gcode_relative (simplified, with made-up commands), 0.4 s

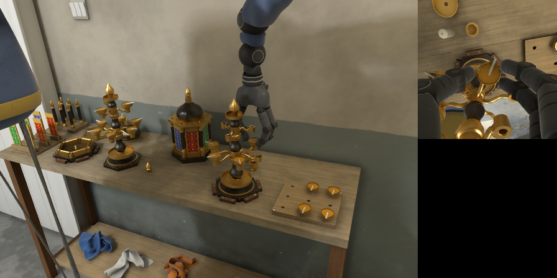R 737 -231 163, 1 -1 -100, 4 -100 1, 36, tips 0 -30 176, 15 29 178, -15 29 178. Camera -69 -799 643, 65 62 -44, 67 -74 -6

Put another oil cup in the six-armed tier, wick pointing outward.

G91 G1 X14.9 Y-28.4 Z29.4 A0.1 B-0.1 C-17.1 S36.3
